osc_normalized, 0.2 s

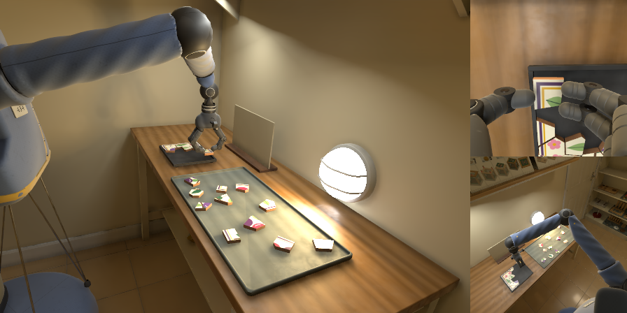R 770 131 48, 0 0 -100, -100 -8 -1, 32, tips 0 -29 159, 15 25 160, -15 25 160. Base. Camera 472 -1061 519, 32 87 -37, 95 -31 7

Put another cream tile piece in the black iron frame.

[-0.002, -0.017, -0.036, 0.002, 0.002, 0.014, 0.78, 0.000, 0.000, 0.000, 0.000, 0.000, 0.000, 0.000, 0.000, 0.000, 0.000, 0.000, 0.000]
